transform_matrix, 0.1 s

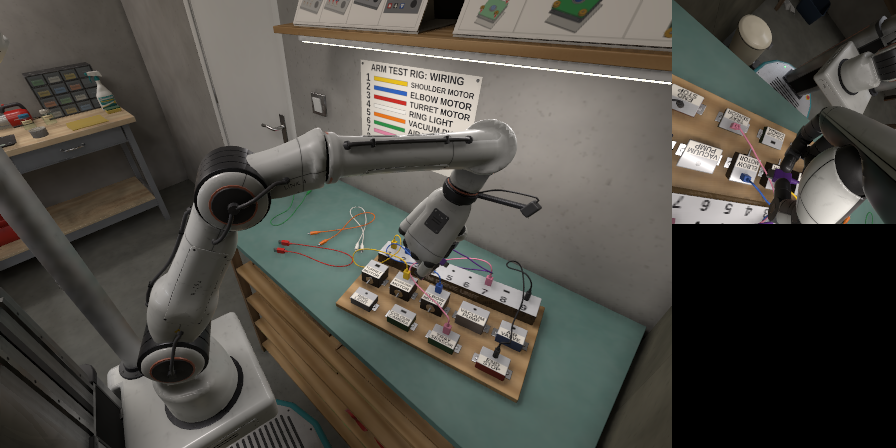R 619 -126 193, 42 28 -87, -90 -1 -44, 1, tips 24 51 155, 26 82 157, 9 64 89, -14 61 79, -31 59 72. Base. Camera 159 -499 731, 38 70 -60, 85 -52 -7
matrix: 0.133 -0.900 0.416 0.619 -0.960 -0.012 0.281 -0.126 -0.248 -0.436 -0.865 0.193; gripper: 0.001; thumb: 0.024 0.051 0.155; index: 0.026 0.082 0.157; middle: 0.009 0.064 0.089; ring: -0.014 0.061 0.079; little: -0.031 0.059 0.072
base: 0.000 0.000 0.000

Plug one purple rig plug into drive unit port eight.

matrix: 0.027 -0.896 0.442 0.597 -0.869 0.197 0.453 -0.119 -0.493 -0.397 -0.774 0.184; gripper: 0.000; thumb: 0.028 0.072 0.144; index: 0.031 0.061 0.145; middle: 0.009 0.063 0.090; ring: -0.015 0.062 0.079; little: -0.030 0.059 0.073
